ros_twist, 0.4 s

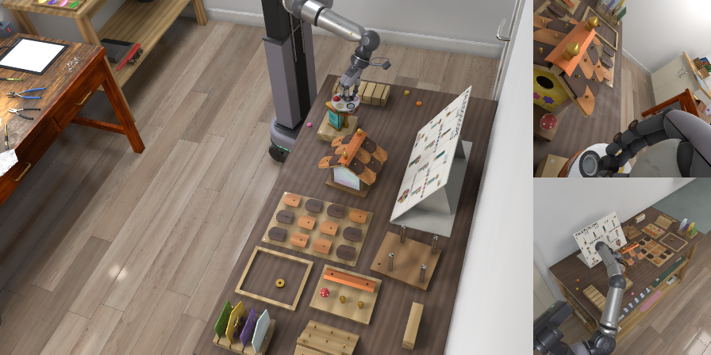R 512 -497 203, -1 0 -100, -30 -95 0, 14, tips 13 25 105, 20 52 105, 5 51 106, -9 36 47. Base. Camera 1224 -1727 1527, -45 46 -77, 81 57 -13

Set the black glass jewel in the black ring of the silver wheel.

twist: {linear: {x: 0.001, y: -0.003, z: -0.018}, angular: {x: 0.00, y: 0.00, z: 0.00}}
gripper: {position: 0.001}
thumb: {thumb_x: 0.000, thumb_y: 0.000, thumb_z: 0.000}
index: {index_x: 0.000, index_y: 0.000, index_z: 0.000}
middle: {middle_x: 0.000, middle_y: 0.000, middle_z: 0.000}
ring: {ring_x: 0.000, ring_y: 0.000, ring_z: 0.000}
cmd_vel: {linear: {x: 0.000, y: 0.000}, angular: {z: 0.000}}
